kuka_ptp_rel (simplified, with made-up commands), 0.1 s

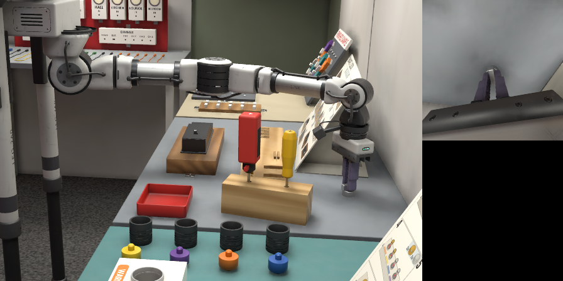R joints -12 89 90 38 -88 -89 130, 942 -79 889, 1 1 -100, -41 91 0, 11. Torso joints 645. Base. Camera 719 -1506 1405, -8 96 -28, 100 9 2

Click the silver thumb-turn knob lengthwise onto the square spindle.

PTP_REL {A1 -0.11, A2 0.58, A3 -0.36, A4 0.24, A5 -0.05, A6 -0.67, A7 -0.11}
GRIP(0.2)
